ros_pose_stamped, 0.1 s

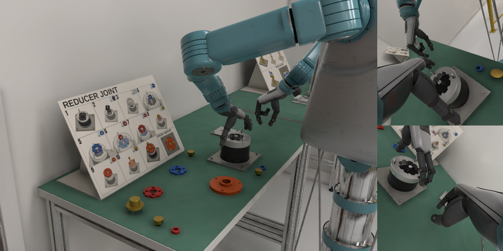R 408 -101 105, 0 0 -100, 90 43 0, 10, tips 16 29 124, 15 65 126, 7 43 74. L 408 72 84, -1 -3 -100, -7 100 -3, 96, tips 15 23 118, 21 -130 107, 4 -130 108. Base. Camera -364 1022 589, 68 -64 -36, -68 -73 3
right_pose: {position: {x: 0.4082, y: -0.1010, z: 0.1046}, orientation: {x: -0.533, y: -0.846, z: 0.000, w: 0.000}}
right_gripper: {position: 0.0104}
right_thumb: {thumb_x: 0.0155, thumb_y: 0.0286, thumb_z: 0.1242}
right_index: {index_x: 0.0154, index_y: 0.0647, index_z: 0.1256}
right_middle: {middle_x: 0.0066, middle_y: 0.0433, middle_z: 0.0743}
left_pose: {position: {x: 0.4077, y: 0.0723, z: 0.0845}, orientation: {x: 0.037, y: -0.999, z: 0.013, w: 0.007}}
left_gripper: {position: 0.0960}
left_thumb: {thumb_x: 0.0151, thumb_y: 0.0227, thumb_z: 0.1180}
left_index: {index_x: 0.0214, index_y: -0.1298, index_z: 0.1070}
left_middle: {middle_x: 0.0038, middle_y: -0.1302, middle_z: 0.1081}
base: {forward: 0.0000, left: 0.0000, turn_left: 0.000}

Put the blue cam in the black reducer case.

right_gripper: {position: 0.0106}
right_thumb: {thumb_x: 0.0156, thumb_y: 0.0280, thumb_z: 0.1242}
right_index: {index_x: 0.0153, index_y: 0.0654, index_z: 0.1247}
right_middle: {middle_x: 0.0066, middle_y: 0.0434, middle_z: 0.0745}
left_pose: {position: {x: 0.4078, y: 0.0724, z: 0.0950}, orientation: {x: 0.037, y: -0.999, z: 0.011, w: 0.007}}
left_thumb: {thumb_x: 0.0151, thumb_y: 0.0227, thumb_z: 0.1175}
left_index: {index_x: 0.0213, index_y: -0.1295, index_z: 0.1071}
left_middle: {middle_x: 0.0039, middle_y: -0.1304, middle_z: 0.1078}
